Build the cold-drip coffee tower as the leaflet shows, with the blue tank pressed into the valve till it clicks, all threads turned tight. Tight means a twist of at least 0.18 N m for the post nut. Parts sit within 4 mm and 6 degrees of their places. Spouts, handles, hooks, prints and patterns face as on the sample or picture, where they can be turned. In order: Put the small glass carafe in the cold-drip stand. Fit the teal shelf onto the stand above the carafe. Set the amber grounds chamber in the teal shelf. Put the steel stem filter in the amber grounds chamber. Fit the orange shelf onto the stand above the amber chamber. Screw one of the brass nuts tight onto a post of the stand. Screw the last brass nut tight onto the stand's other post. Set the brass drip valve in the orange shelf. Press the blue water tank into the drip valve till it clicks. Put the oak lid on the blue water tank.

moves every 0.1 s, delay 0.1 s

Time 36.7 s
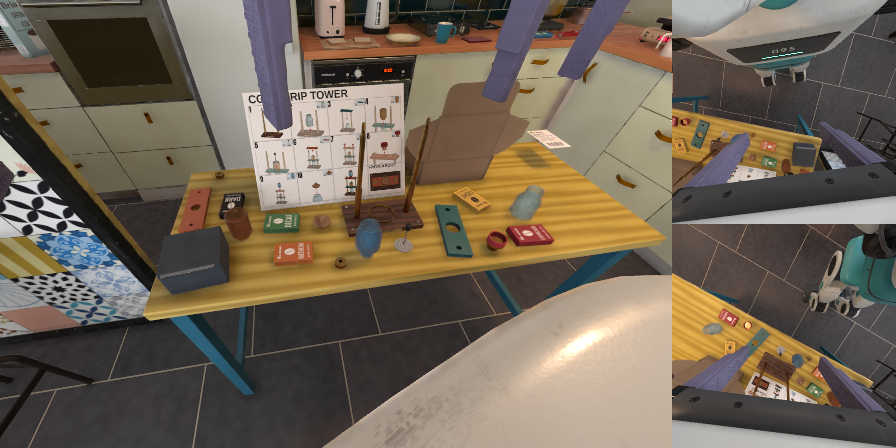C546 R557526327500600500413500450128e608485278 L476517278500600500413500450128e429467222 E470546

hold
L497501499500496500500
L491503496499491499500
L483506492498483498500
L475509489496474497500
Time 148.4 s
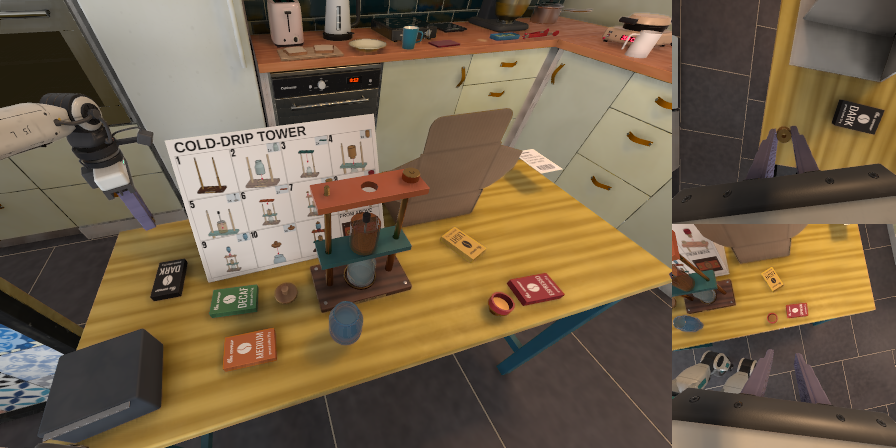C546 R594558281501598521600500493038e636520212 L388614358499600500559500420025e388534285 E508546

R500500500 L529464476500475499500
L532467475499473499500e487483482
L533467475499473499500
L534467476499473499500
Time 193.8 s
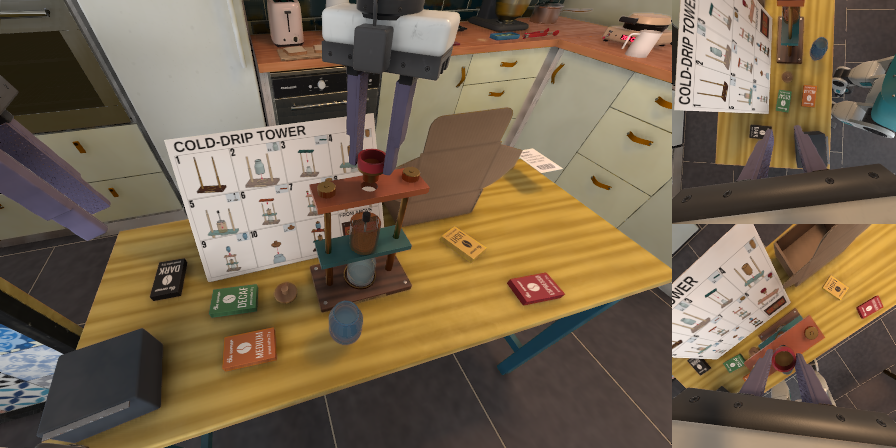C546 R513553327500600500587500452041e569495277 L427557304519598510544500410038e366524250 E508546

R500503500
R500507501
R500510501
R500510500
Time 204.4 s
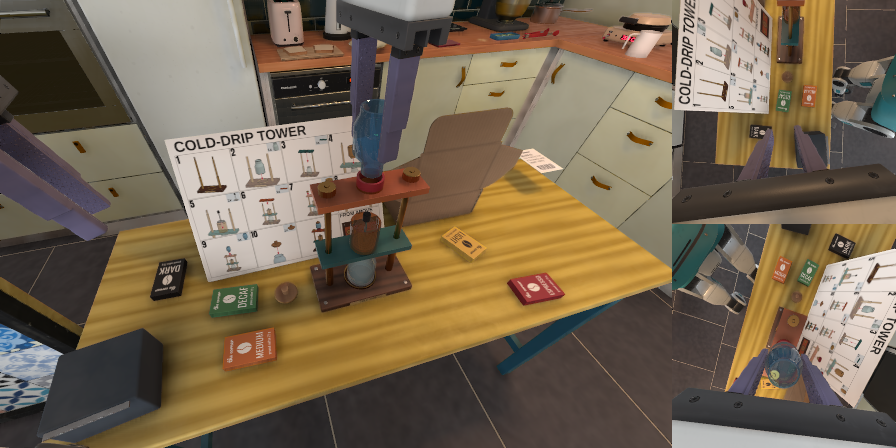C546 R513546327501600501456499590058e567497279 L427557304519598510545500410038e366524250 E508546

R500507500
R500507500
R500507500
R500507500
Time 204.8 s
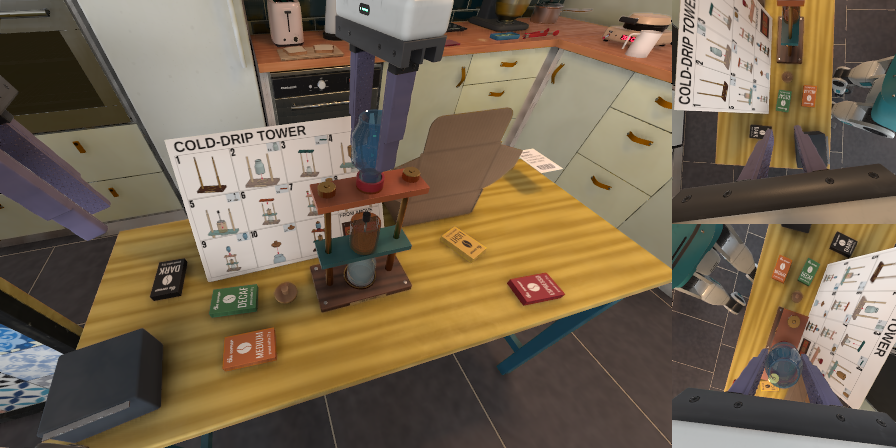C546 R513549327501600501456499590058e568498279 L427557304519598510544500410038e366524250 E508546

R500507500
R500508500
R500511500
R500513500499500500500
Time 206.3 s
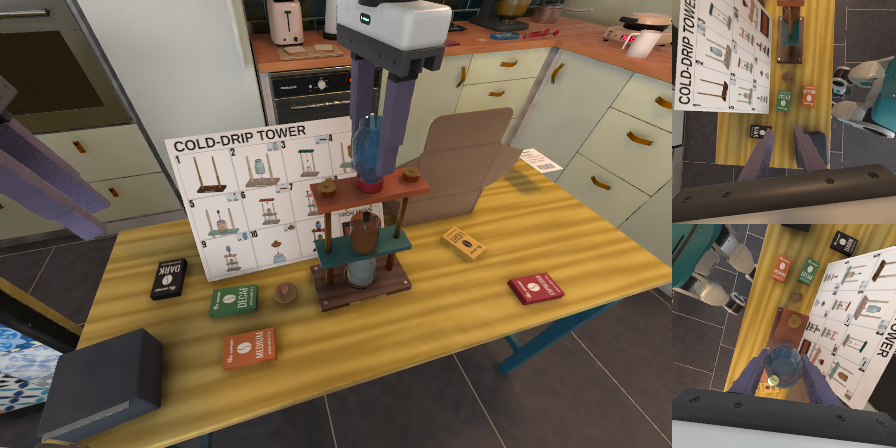C546 R513551327500600500456500590058e569499280 L427557304519598510545500410038e366524250 E508546

L511512503500505500500
L519521506500509500500
L525528508500513499500e505494512
L530534509500515499500e507491516
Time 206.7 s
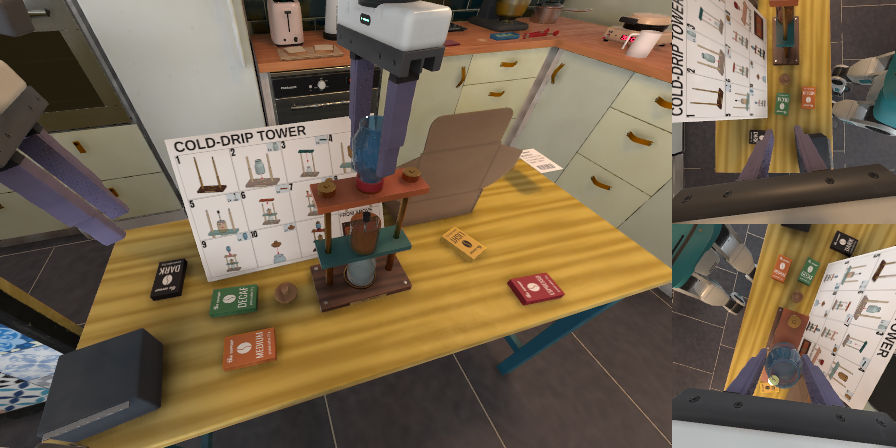C546 R513551327500600501456500590072e569499280 L432562305519598508538500407038e367523252 E508546

R500499500 L533536510501516499500
R500493500 L534537510501516498500
R500484500 L534536509500516498500
R499475499 L533536510500516498500
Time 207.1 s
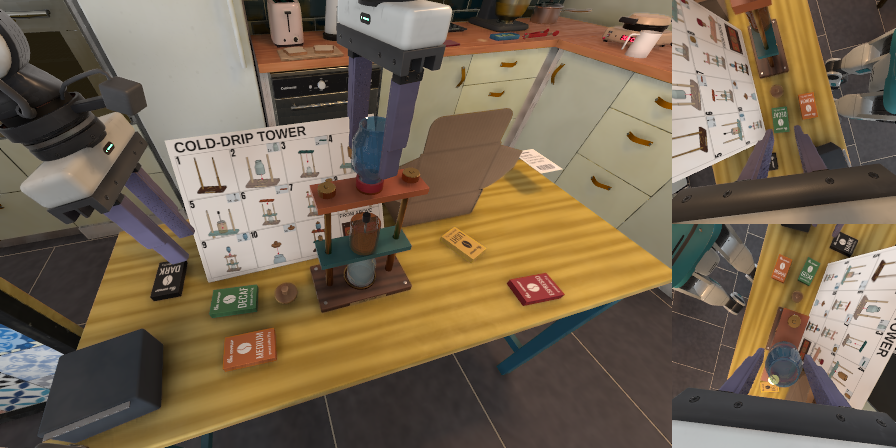C546 R513550327500600501456500590072e569498279 L446578309522597503515500401038e372520261 E508546

R500469499 L533536510501516498500
R505465497500502500500 L533537510501516499500e525499533
R511467493500505500500e500483489 L534536510500516499500e528501533
R524483485499510502500e526482484 L532534510500515498500e527506531
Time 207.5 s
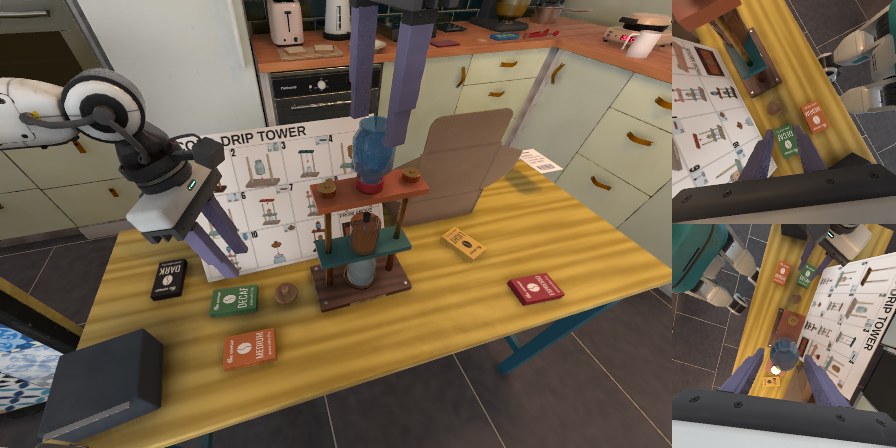C546 R514537327500600500457500590072e565493277 L461594313524597497490500400038e381519276 E508546

R537501477499516503500e551488482 L528530508501514498500
R543511474499519503500e560498481 L521523506501510499500
R543514473499519503500e557503479 L514515504500506499500
R541514473499518503500e554506475 L507507503500503499500
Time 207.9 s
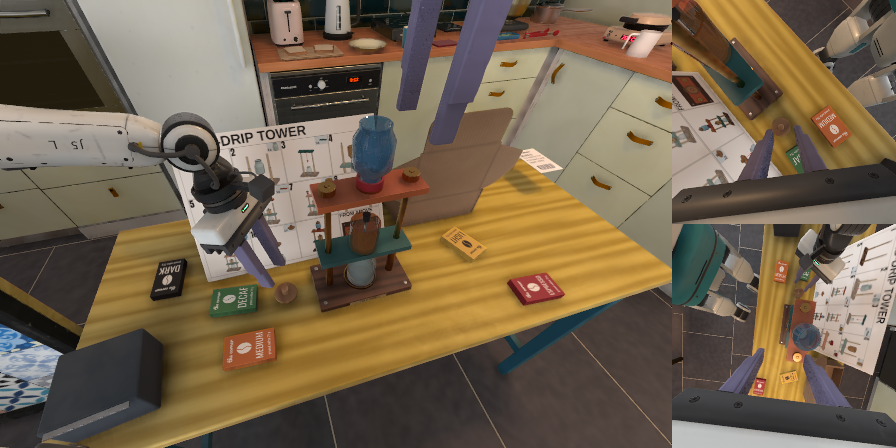C546 R527535318497600500477499597072e583488269 L472607316524597492470500405038e392522287 E508546

R541514474499518503500e550509472
R542515474499518503500e547511470
R543515474499518503500e545514467
R542515475499518503500e542517464
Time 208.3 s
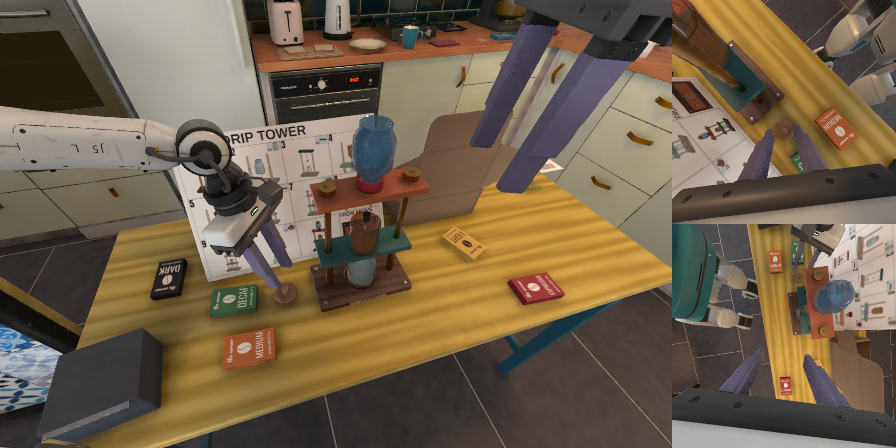C546 R546541306492600502505499600072e606492257 L474609317525597491468500405038e394523289 E508546

R542515476500518503500e538519462
R543514477500518503500e535522460
R543515476500518503500
R543515476500518503500
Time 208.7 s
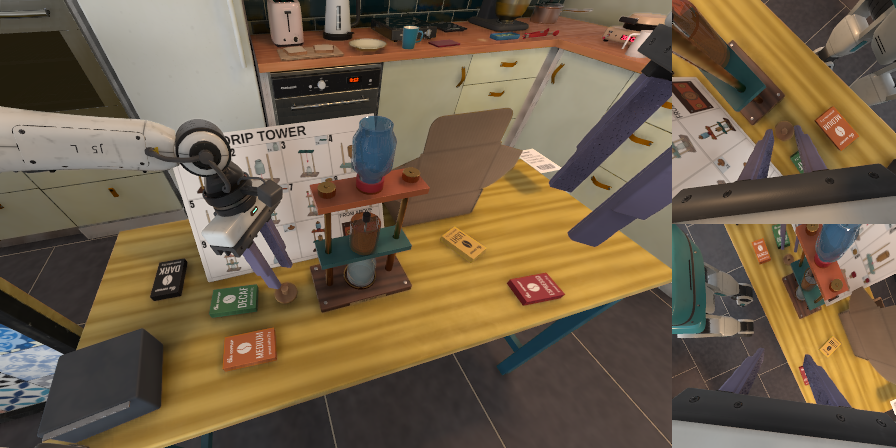C546 R565548296487599505533499595072e624501240 L474609317525597491468500405038e394523289 E508546

R543515477501518502500
R541515478501518502500
R538514480501516502500
R529511484500512501500
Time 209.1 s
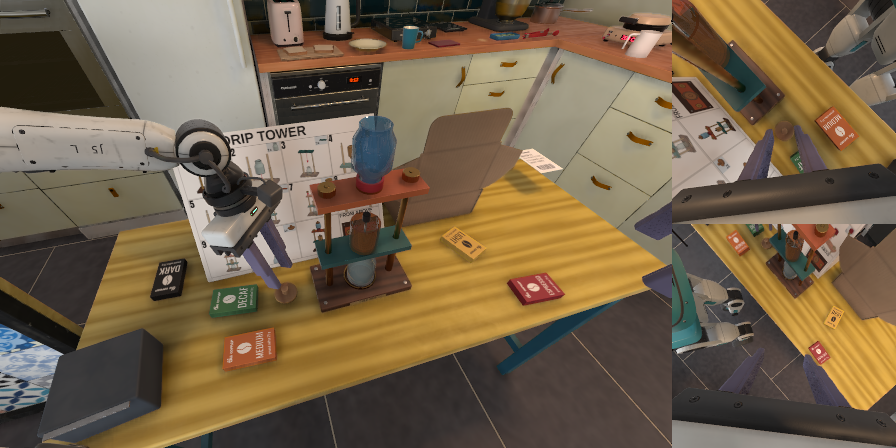C546 R583554286485598511557500582072e634516221 L474609317525597491468500405038e394523289 E508546

R519507490500508500500
R509503495500504500500
hold
R501500500
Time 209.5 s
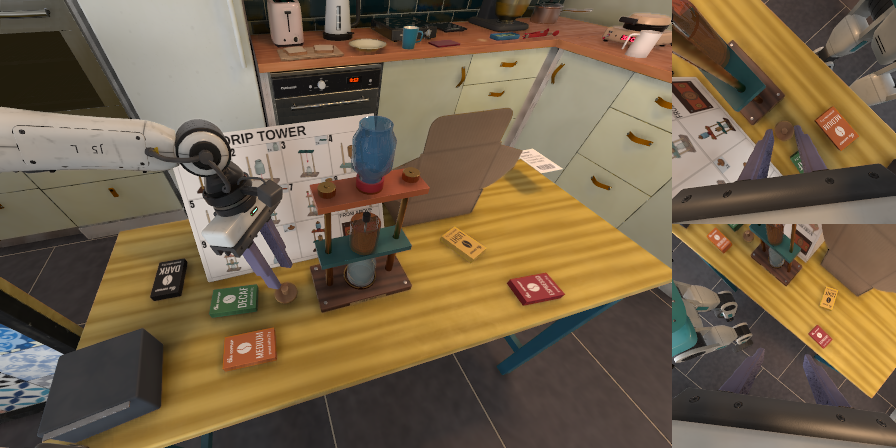C546 R593558281484598514568500573072e637524212 L474609317525597491468500405038e394523289 E508546

hold
L500501500
L500506500
L501513500
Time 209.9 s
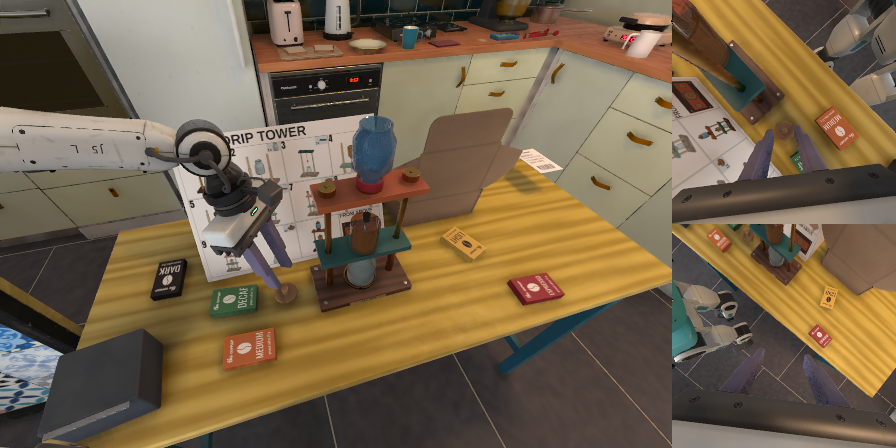C546 R593558280485598514568500574072e637524212 L474609317525597491468500405038e394523289 E508546

L501520500
L501525500
L500522501
L500517501501500500500
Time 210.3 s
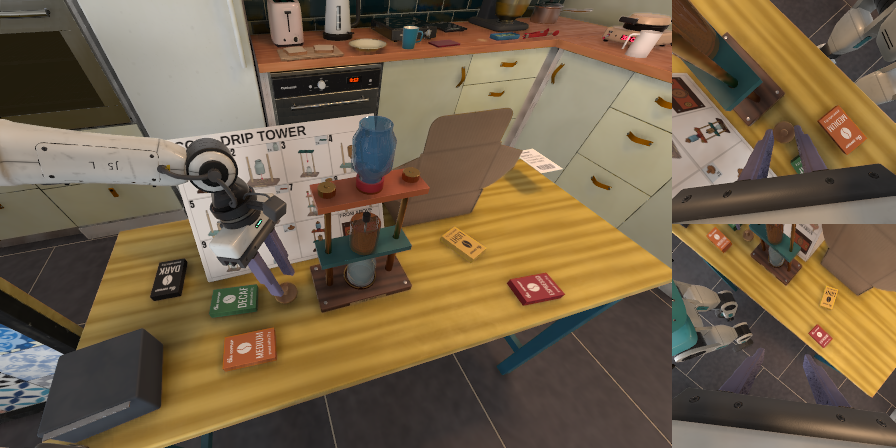C546 R593558280485598514568500574072e637524212 L475617317524597491468500405038e395526291 E508546

L500513500
L500511500
hold
L500502500
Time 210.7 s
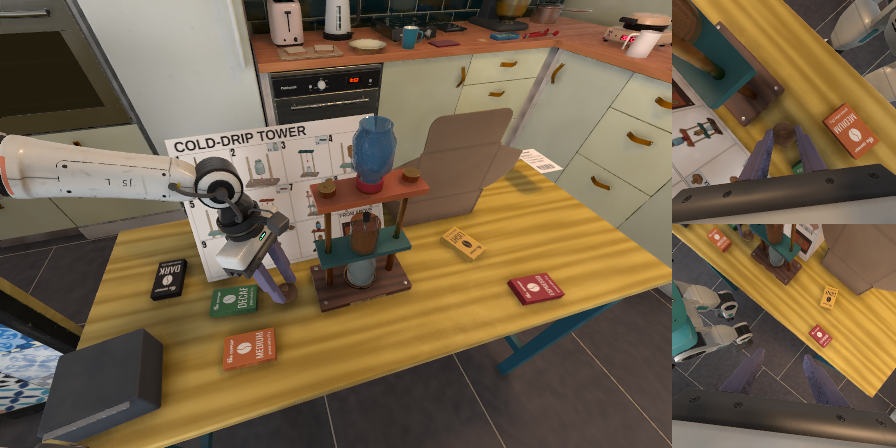C546 R593558281485598514568500574072e637524212 L475623317524597492468500405038e396529291 E508546

hold
hold
L500500500500500500473
hold
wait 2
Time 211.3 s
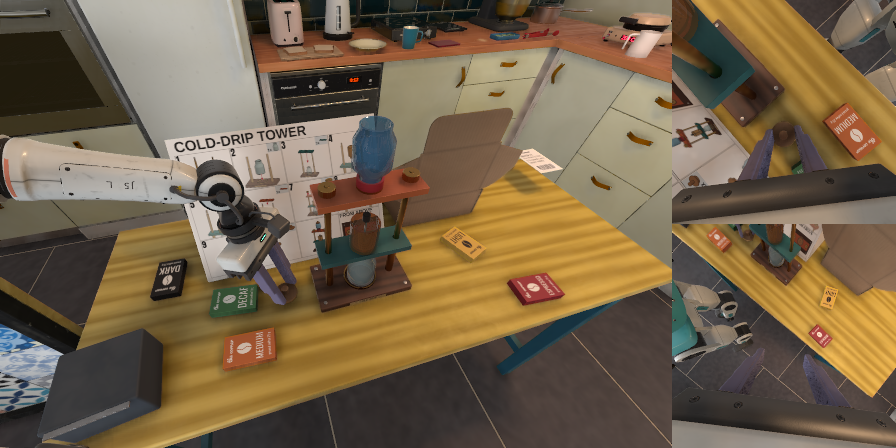C546 R593558281485598514568500574072e637524212 L475624317524597492468500405034e396530291 E508546

hold
hold
L500497500
L500491500
L500482500
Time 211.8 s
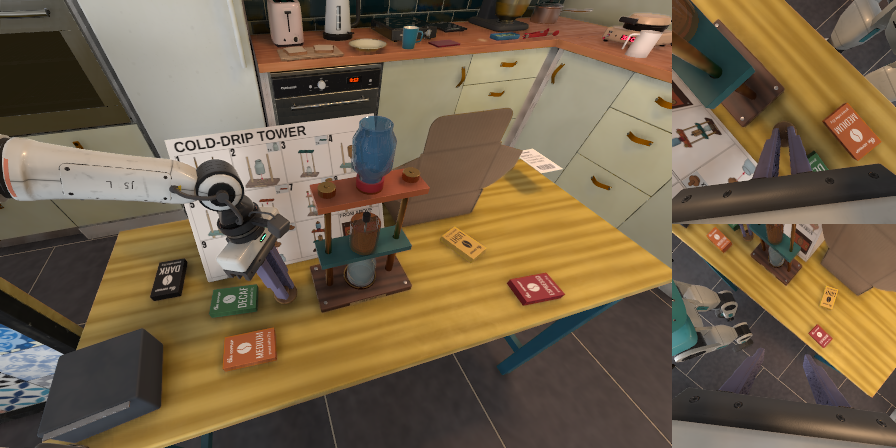C546 R593558280485598514568500574072e637524212 L475623317524597492468500405014e396529291 E508546

L500473500
L502464500e498482496
L503456500499499501500e499479496
L505452500499497501500e499478495
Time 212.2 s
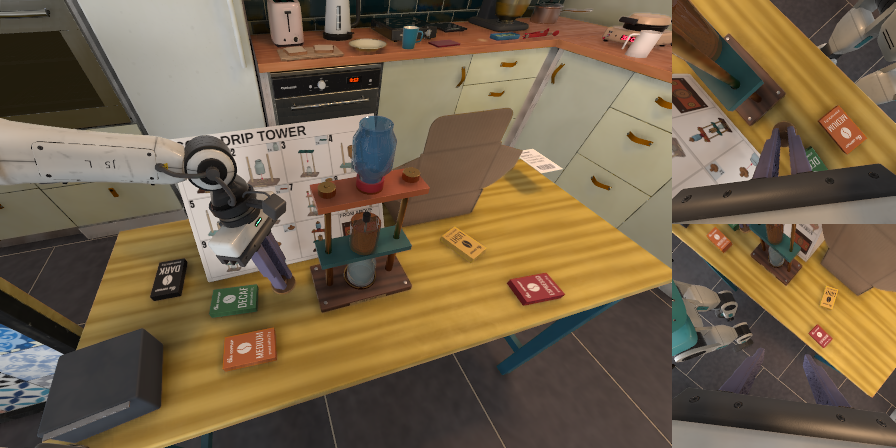C546 R593558280485598514568500574072e637524212 L475612318525597492468501405014e395524290 E508546

L506450500500497500500e500479495
L506450500500497500500e501480495
L506450501499496500500e503480496
L507450501499497500500e504480496
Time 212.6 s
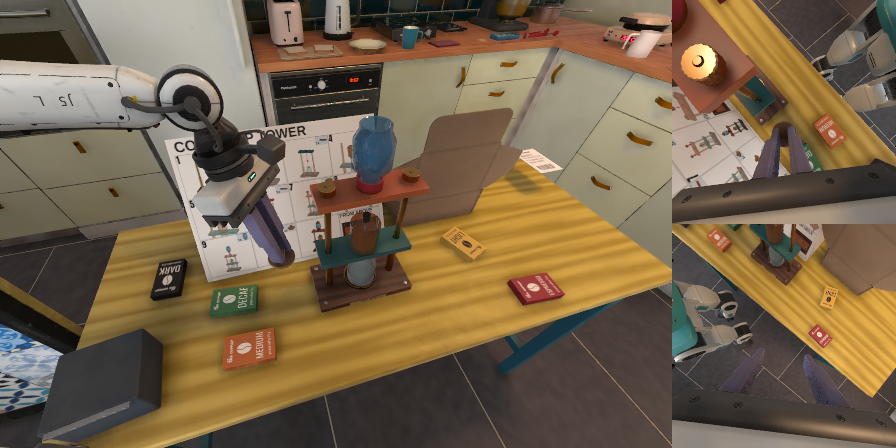C546 R593558281485598514568500574072e637524212 L477590318524597493472501404014e395515287 E508546

L507449501500497500500e506479496
L506449501500496500500e506480496
L506450500500496499500e508480496
L507451501499497500500
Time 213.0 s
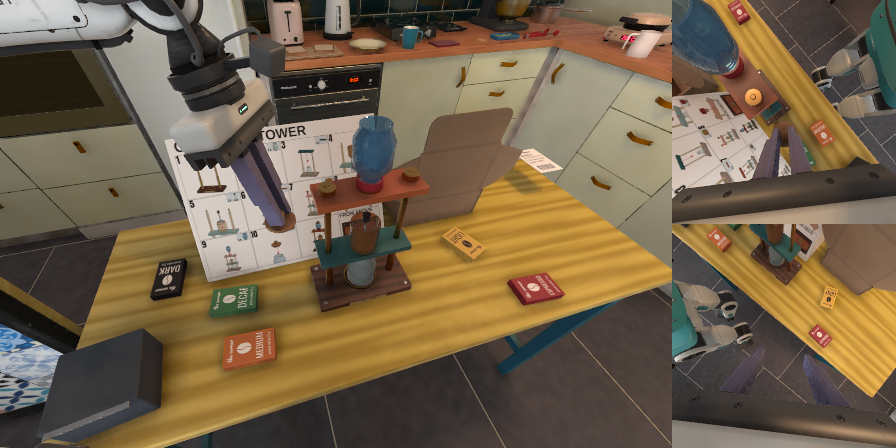C546 R593558281485598514568500574072e637524212 L480567318525597495478500402014e397506286 E508546

L509451502499497500500
L514452503500496500500
L519454505500496500500
L526459508500496500500e532477502
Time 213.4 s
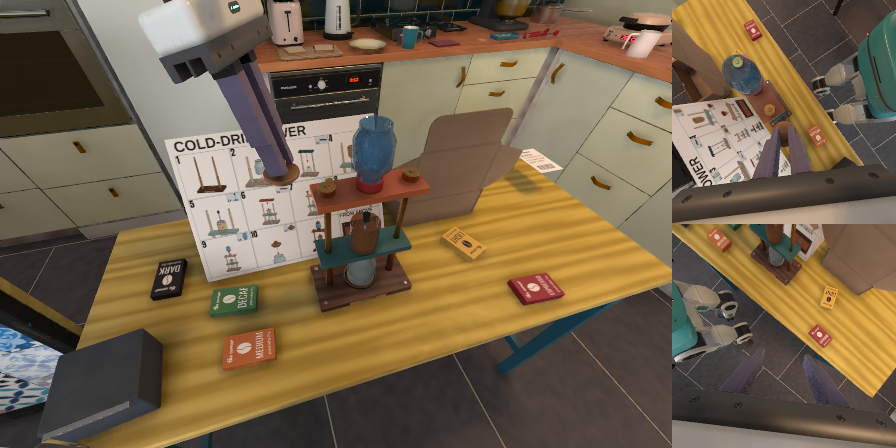C546 R593558280485598514568500574072e637524212 L484546319526597495483500401014e403497285 E508546

R500500500 L534466511500495500500
L539475513501495500500
L541486514501496500500
L535495512501497500500
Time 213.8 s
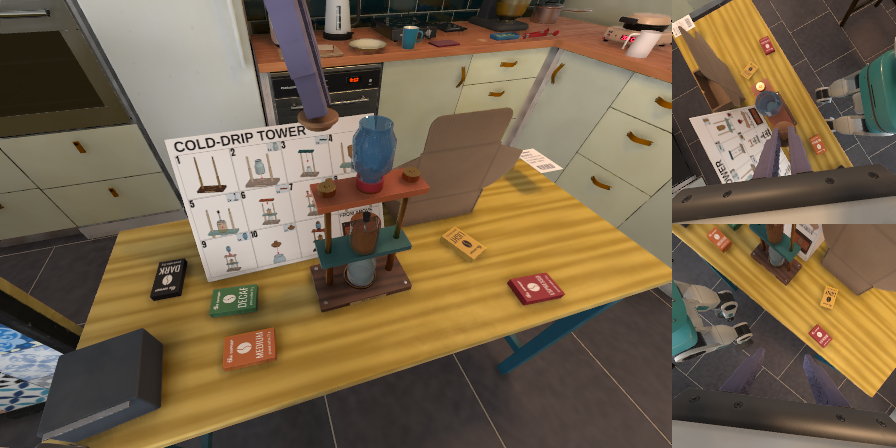C546 R593558280485598514568500574072e637524212 L498530323526597497490499401014e420488287 E508546

L525499509
L514500506501499499500
hold
hold
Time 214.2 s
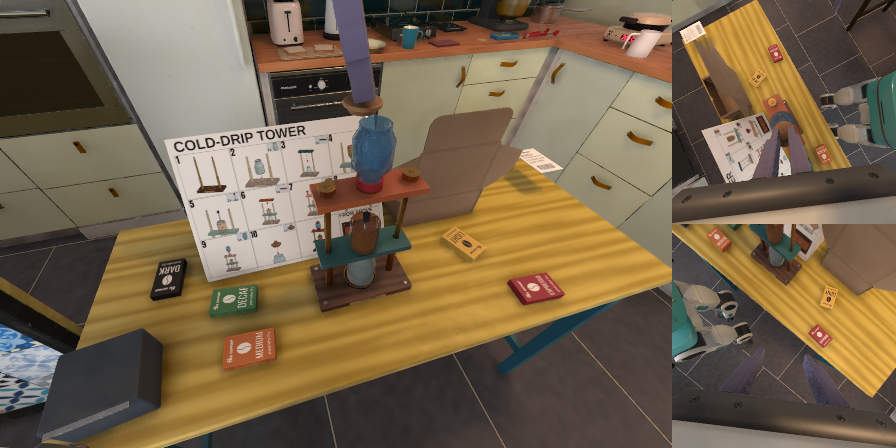C546 R593558280485598514568500574072e637524212 L510529327525597498493500400014e433488289 E508546

L500500500
hold
L503501500
L509503501
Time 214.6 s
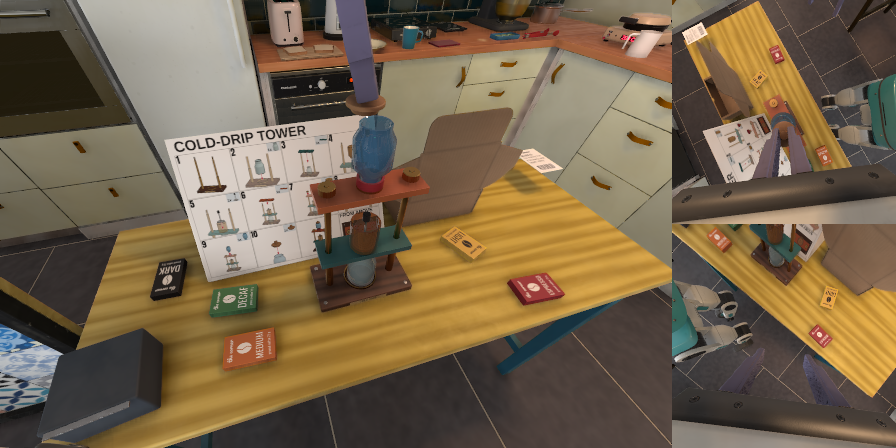C546 R593558280485598514568500574072e637524212 L510529327526597498493500400014e433488290 E508546

L511505501
L508507500
L503508500
L501508500
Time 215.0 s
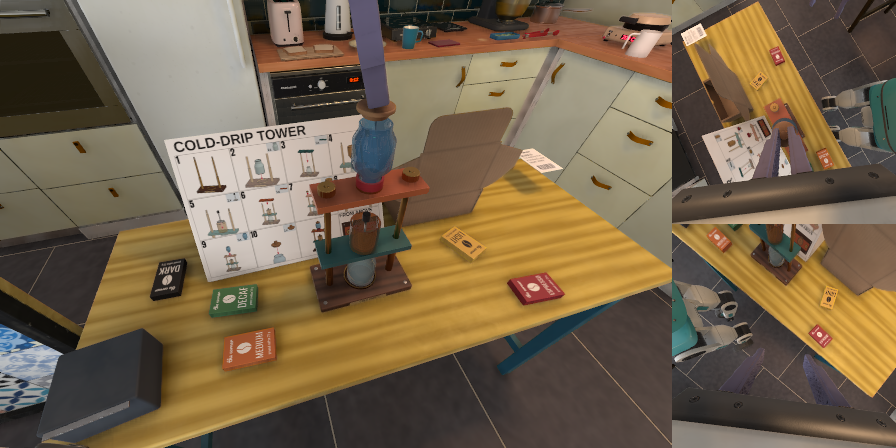C546 R593558280485598514568500574072e636524212 L514531327526597498493500400014e435488290 E508546

L500507501
L500507501
L500506500
hold
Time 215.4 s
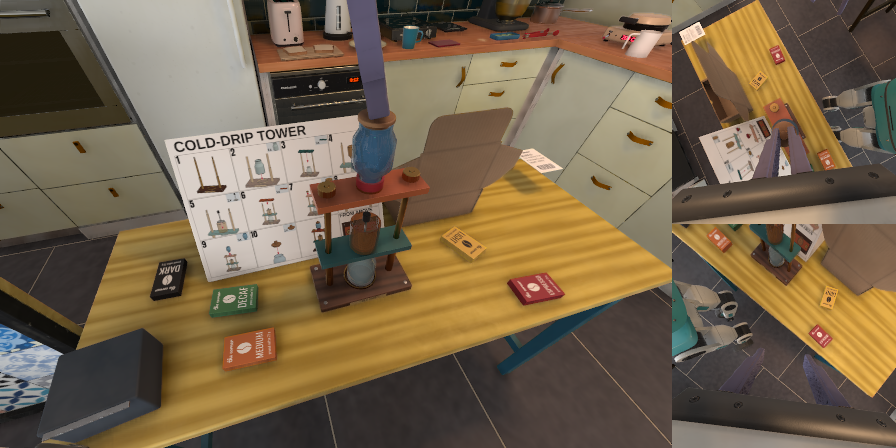C546 R593558280485598514568500574072e637524212 L514534328526597498493500400014e435490291 E508546

hold
L500500500
hold
L500500500500500500540
L500500500500500500540
L500500500500500500540
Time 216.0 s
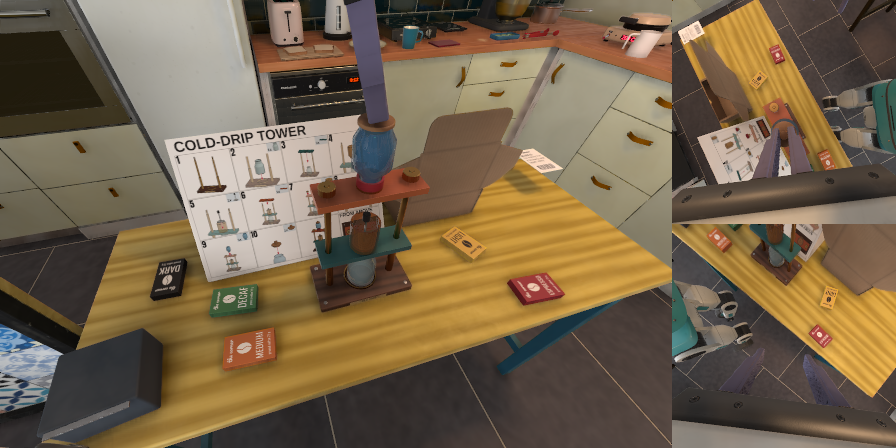C546 R593558280485598514568500574072e637524212 L514535327526597498493500400016e434490291 E508546

L500500500500500500540
L500500500500500500531
hold
hold
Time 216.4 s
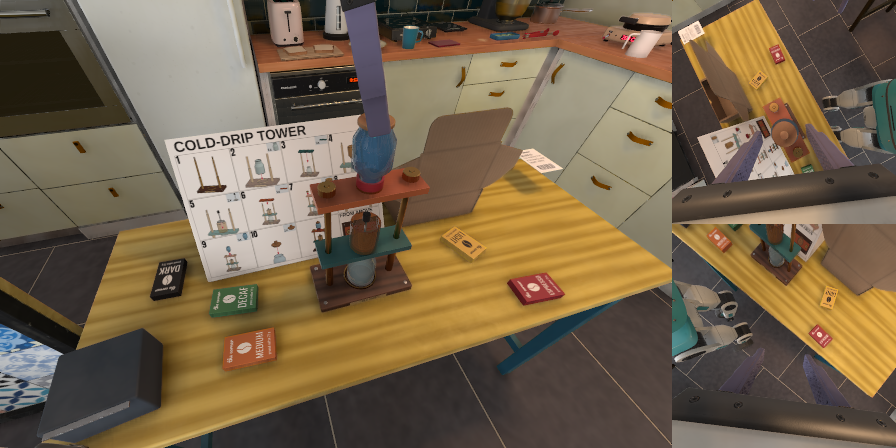C546 R593558280485598514568500574072e637524212 L514535327526597498493500400080e434490291 E508546

hold
L499495500
L497487500
L491480495
L481475487e486487489
